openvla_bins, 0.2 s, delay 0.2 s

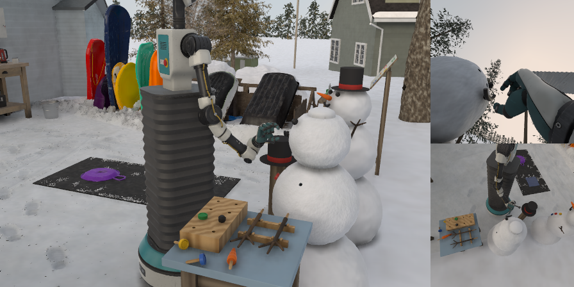R 295 -48 1897, 44 21 -87, -3 -97 -25, 20, tips 15 22 124, 15 72 125, 6 43 74, -10 41 65, -22 39 60. Base. Camera 1451, 0 -96 -28

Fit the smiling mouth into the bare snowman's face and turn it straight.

130 129 126 126 127 131 54 128 128 128 128 128 128 128 128 128 128 128 128 128 128 128 128 128 128
